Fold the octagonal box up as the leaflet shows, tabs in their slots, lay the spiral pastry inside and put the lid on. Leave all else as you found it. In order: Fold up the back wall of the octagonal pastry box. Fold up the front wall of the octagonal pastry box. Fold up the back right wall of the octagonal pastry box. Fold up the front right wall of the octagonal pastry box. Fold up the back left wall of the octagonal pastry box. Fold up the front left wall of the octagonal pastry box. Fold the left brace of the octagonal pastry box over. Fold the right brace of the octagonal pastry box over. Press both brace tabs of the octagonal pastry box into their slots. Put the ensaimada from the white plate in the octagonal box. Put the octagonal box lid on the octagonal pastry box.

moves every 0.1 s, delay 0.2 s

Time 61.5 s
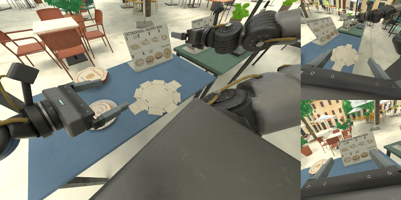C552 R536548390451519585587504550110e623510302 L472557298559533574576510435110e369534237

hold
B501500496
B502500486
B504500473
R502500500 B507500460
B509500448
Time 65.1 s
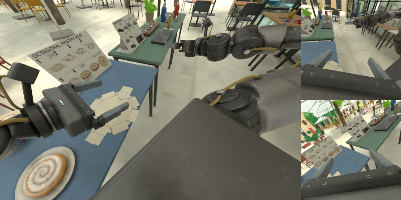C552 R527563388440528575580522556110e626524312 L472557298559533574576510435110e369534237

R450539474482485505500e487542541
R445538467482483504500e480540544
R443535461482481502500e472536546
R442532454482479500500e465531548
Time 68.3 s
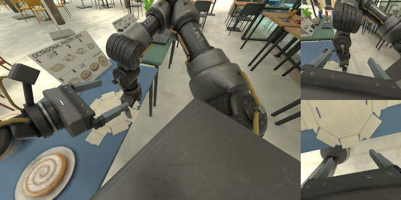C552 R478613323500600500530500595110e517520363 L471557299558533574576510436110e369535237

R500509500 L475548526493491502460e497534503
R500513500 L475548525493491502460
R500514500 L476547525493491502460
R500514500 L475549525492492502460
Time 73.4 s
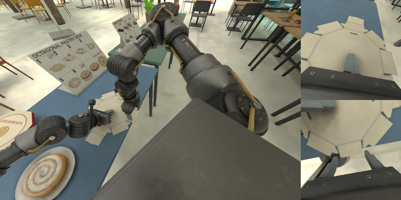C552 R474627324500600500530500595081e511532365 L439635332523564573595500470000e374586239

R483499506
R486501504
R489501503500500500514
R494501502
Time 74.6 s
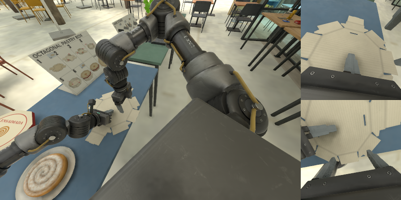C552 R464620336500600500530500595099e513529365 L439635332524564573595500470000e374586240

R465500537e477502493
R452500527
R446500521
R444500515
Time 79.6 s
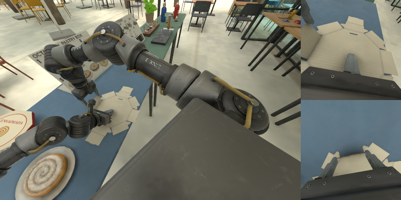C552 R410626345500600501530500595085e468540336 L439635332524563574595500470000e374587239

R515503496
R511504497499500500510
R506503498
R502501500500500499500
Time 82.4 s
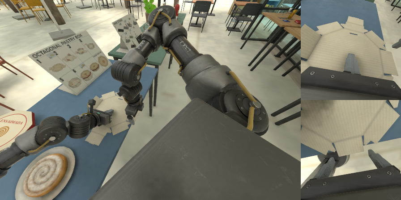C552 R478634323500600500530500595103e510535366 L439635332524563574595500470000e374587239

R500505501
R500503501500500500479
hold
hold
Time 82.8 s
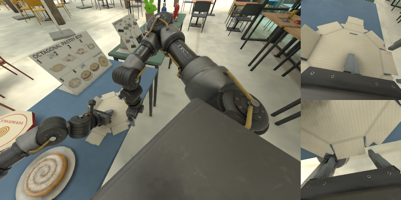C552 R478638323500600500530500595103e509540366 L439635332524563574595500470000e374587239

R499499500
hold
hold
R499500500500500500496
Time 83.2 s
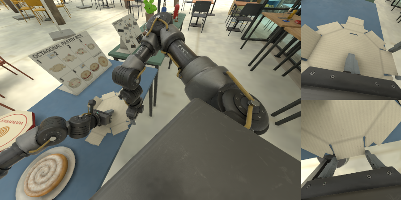C552 R478638323500600500530500595085e509540366 L439635332524563574595500470000e374587239

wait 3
R499492500
R498485500
R495480501
R492481502
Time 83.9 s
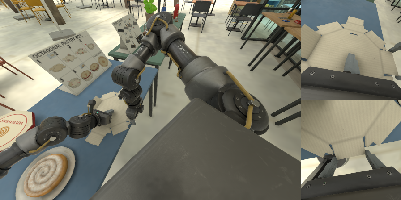C552 R478637323500600500530499595085e509539366 L439635332524563574595500470000e374587239

R488482504
R485484505
R483488506
R482492506
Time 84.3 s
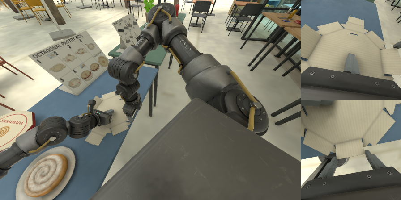C552 R475629324501600500530499595085e509533365 L439635332524563574595500470000e374587239

R482496506500501501500
R482499506
R485501505
R488502504500500500510
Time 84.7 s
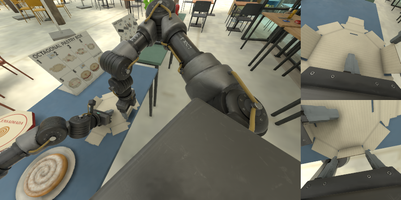C552 R468626326500600500530500595085e507530364 L439635332524563574595500470000e374587239

hold
R497499501
R499493501
R500487504e506487498
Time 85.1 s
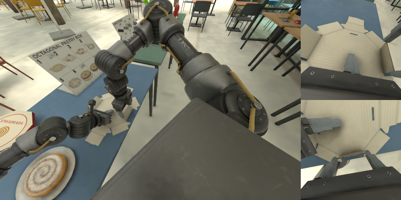C552 R464626327500600500530500595089e505531363 L439635332524563574595500470000e374587239

R502488519e516488503
R502492536500501500508
R502497547499507500500
R500499550500514500500
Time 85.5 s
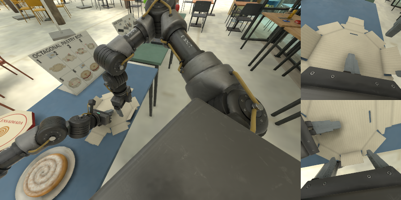C552 R464622328500600500530500595095e508527363 L439635332524563574595500470000e374587239

R490500546500518500500
R477500541500519500500
R465500531500519500500
R456500523501519500500
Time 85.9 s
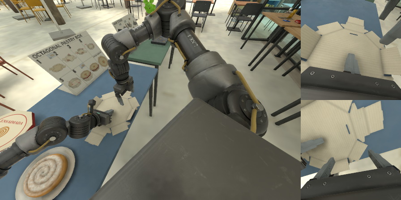C552 R462621349500600500545500589103e516528366 L439635332524563574595500470000e374587239

R452500517501518500500
R452501515501518500500
R452501516501518500500
R453503517501518500500
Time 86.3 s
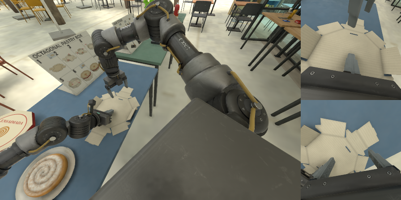C552 R447621359500600499567500574103e504531362 L439635332524563574595500470000e374587239

R457507520500519500500
R463514520500518500500
R477525514501511501500
R490533506501504501500
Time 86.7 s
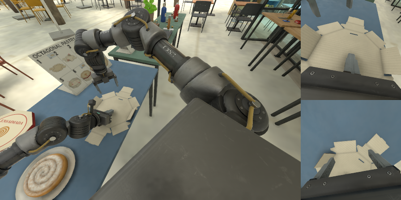C552 R428622366501600499584500554103e486536353 L439635332524563574595500470000e374587239

R499531501
R500524500
R499515500
R499509500
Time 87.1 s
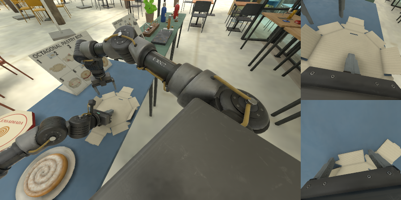C552 R423633370500600500589500545103e478546347 L439635332524563574595500470000e374587239

R499505500
R500504500500500500481
hold
R500501501
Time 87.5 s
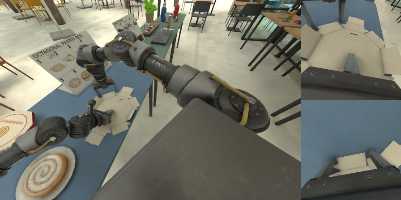C552 R423637370500600500589500546103e477549348 L439635332524563574595500470000e374587239

hold
hold
hold
R499501500500500500496
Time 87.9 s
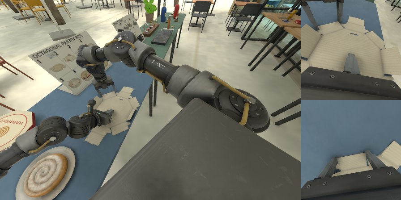C552 R423637370500600500589500546087e477550347 L439635332524563574595500470000e374587239

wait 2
R500493500
R501486499500501500500
R503481497
R504480493e510480506
R506482490
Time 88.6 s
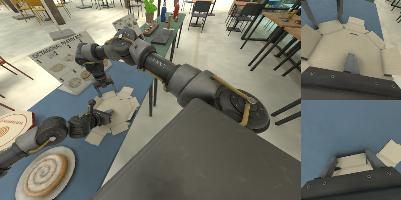C552 R423634369500600500589500545087e478548348 L439635332524563574595500470000e374587239

R507484487
R507489487
R507493487
R506496489
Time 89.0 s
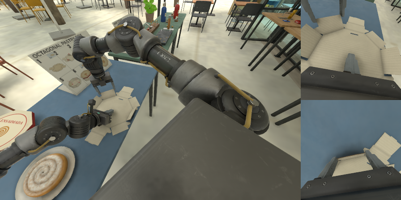C552 R425627365500600500589500545087e482540351 L439634332524563574595500470000e374587239

R505498491500500500510
hold
R501498499
R500493500e498491497
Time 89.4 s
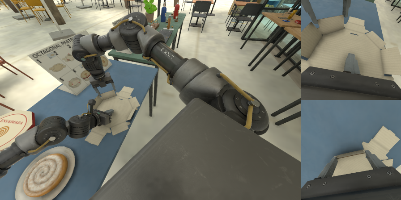C552 R427625361499600501589500545090e486538353 L439635332524563574595500470000e374587239

R501488500e500485497
R507488500e507486502
R514492500499499500506e513490507
R519498500499492500500e517493510
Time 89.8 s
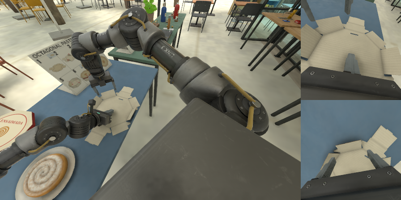C552 R428622361500600501589500545097e486535352 L439635332524563574595500470000e374587239

R520500500500485500500e519494511
R520500500500481500500e519494510
R521500500500480500500
R521501500500480500500
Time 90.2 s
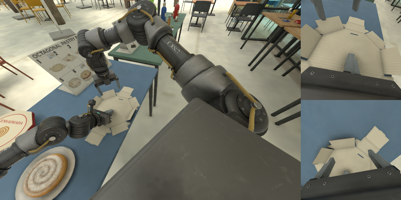C552 R435621360500600500583500557103e493531356 L439635332524563574595500470000e374587239

R521501500500479500500
R521501499500480499500
R521500499500480499500
R520500498499480500500
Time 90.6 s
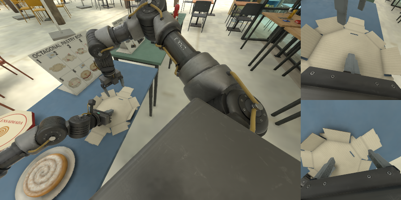C552 R444621360499600501563500578103e501529360 L439634332524563574595500470000e374587239

R520501497499480500500
R521502497500480500500
R521501497500480500500
R520501496500480499500
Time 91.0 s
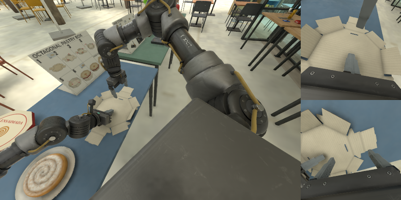C552 R452621359500600500538500592103e508527363 L439634332524563574595500470000e374587239

R520501495500480499500e513493502
R519502494500480500500
R520501494499480500500
R520502493499480500500
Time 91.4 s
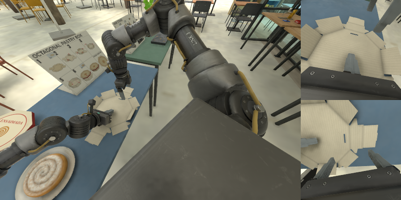C552 R461621357500600501511499599103e515525364 L439635332524563574595500470000e374587239

R520502494500480500500
R519502494500480500500
R519502494500480500500
R517505494500480499500
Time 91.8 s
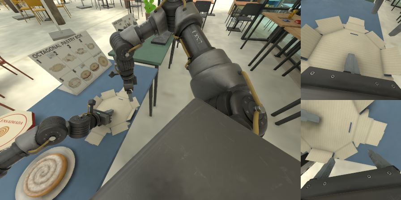C552 R469622355500600500482500598103e521523366 L439635332524563574595500470000e374587239

R514510495500482499500e510511506
R508522498500488500500e503521507
R503532499
R500531501
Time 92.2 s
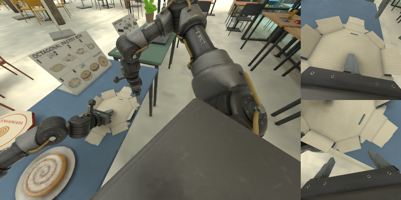C552 R475625353500600500457500590103e526525368 L439635332524563574595500470000e374587239

R499524500
R500515500
R500509500
R500505501
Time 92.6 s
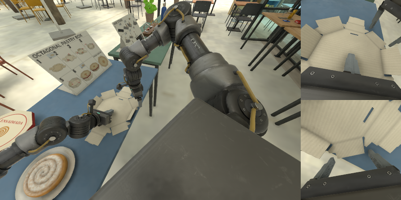C552 R476636352500600500455500589103e525533370 L439635332524563574595500470000e374587239

R499503501500500500481
R499501500
hold
R498501502499501500500
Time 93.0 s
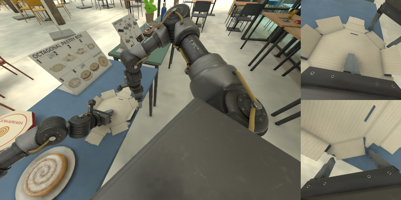C552 R476637353500600501455499589098e524535370 L439635332524563574595500470000e374587239

hold
hold
R498501502500501500496
hold
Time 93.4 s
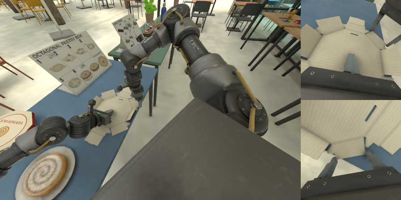C552 R476637352500600500455500589087e524535370 L439635332524563574595500470000e374587239

R499501501
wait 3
R498494500
R497486499
R494480498
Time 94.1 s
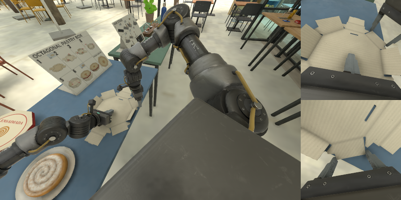C552 R476637352500600500455500589087e524535370 L439635332524563574595500470000e374587239

R491480496
R488482495
R486485494
R485489494
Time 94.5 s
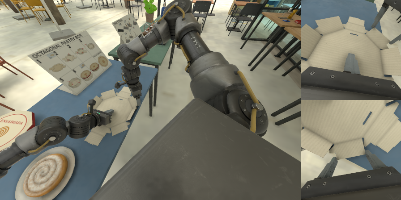C552 R474631351500600500455500590087e524531369 L439635332524563574595500470000e374587239

R486493494
R488496495
R491498496500500501510
R494499498
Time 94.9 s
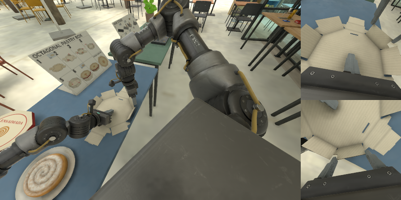C552 R469626349500600500456500590087e519528367 L439635332524563574595500470000e374587239

R497498499
R500493500
R499488500499499500500 L499503499
R493490500495495504500 L499495496
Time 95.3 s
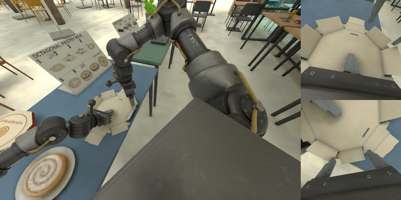C552 R466625347500600500456500590097e518527366 L439635332524563574595500470000e374587239

R486495500491491508460 L498485494498501501500
R483500500489488510460e517509507 L497478493495505504500
R481503500488487511460e512511506 L496477491491510508540
R481504499488487511500e510514506 L491480490488513510540
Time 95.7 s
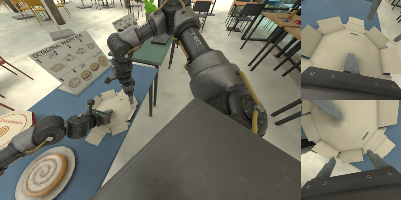C552 R464621347495600494450503587097e522526367 L439632330524564573595500469000e373584239

R481503499488487511460 L486484491487514511540
R481502499488487511460 L480489492487513511540
R481503499488487511460 L476494494488513510540
R481503497488487511461 L474498495488514510540
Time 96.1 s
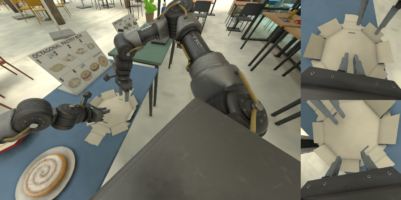C552 R456622347483595475434508575053e525532369 L436624327525576559589506454023e372567244

R482503497488487511500 L473500496488514510540
R482504495488487511500 L473501497488513511536
R484505493488488510500 L473502497488513511500
R486506489488487510500 L473502497487513511500
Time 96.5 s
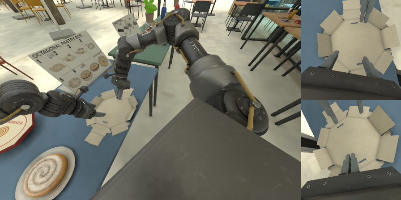C552 R449623346476586456420509560000e525539370 L425623325523588541577509437081e374555248

R490507487489487511500 L472502496487513511500
R493508485489487511500 L473503494488513511500e520477517
R495507485489489510500 L474505491488513511500e521476516
R497509489492493506500 L479510487488513511500e521482516
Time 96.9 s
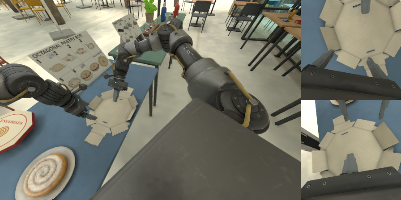C552 R443626342475574438410505543000e520546370 L414624323515597520563507423102e380546254

R499511495497497503500 L485513484489513510500e520487515
R500515499 L492510488493508506500
R500517500 L497504495497503503500
R500515500
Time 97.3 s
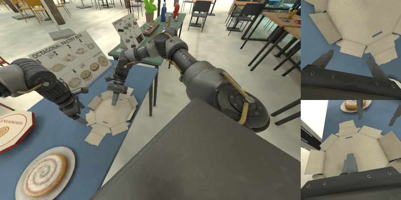C552 R441630338475564427405500532000e517553370 L406627318503600503547501412102e388539260

R500511499
R501506500
hold
L500500500
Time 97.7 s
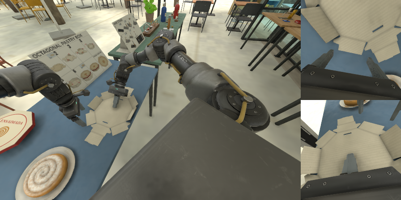C552 R441635338475564427405499532000e516556370 L405628317500600500544500410102e389538262

hold
hold
L500508501
L499515501
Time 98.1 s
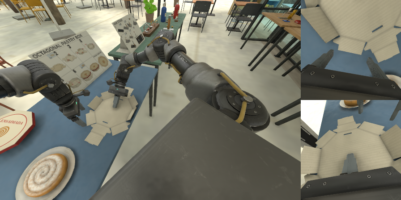C552 R441635338475564427405499532000e516556370 L405628317500600500544500410102e389538262

L499519501
L499518501
L500515500
L500510500
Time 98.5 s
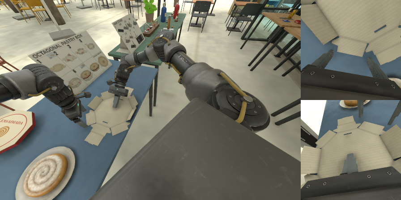C552 R441635338475564427405499532000e516556370 L405633317501600500544500410102e389541263

L500505500
L500503500500500500481
L500502500
hold
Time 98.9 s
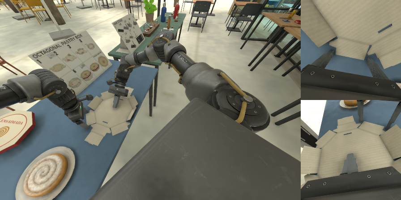C552 R441635338475564427405499532000e516556370 L405637317500600500544500410102e389544263

L500501500
hold
hold
L500501500500500499496
hold
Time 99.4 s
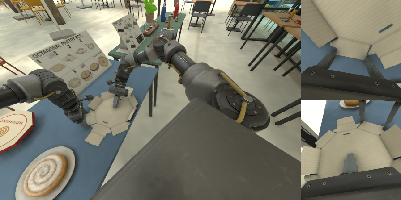C552 R441635338475564427405499532000e516556370 L405637317500600500544500410087e389544263

hold
L500494501
L502486501
L505480503
